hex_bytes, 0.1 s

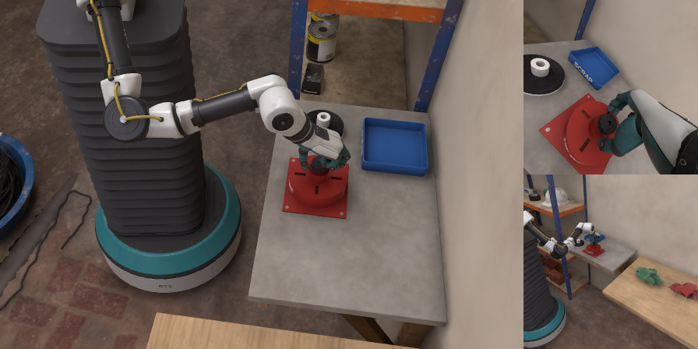R 146 934 813, 1 100 0, 99 -1 13, 54, tips 15 13 124, 23 81 125, 7 81 125, -10 40 62, -22 40 56. Base. Camera 1884, 1 77 64, 100 -1 0

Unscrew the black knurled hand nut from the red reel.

7B98598017FC80B812717800800800800800800800800800800800800800800800800800800
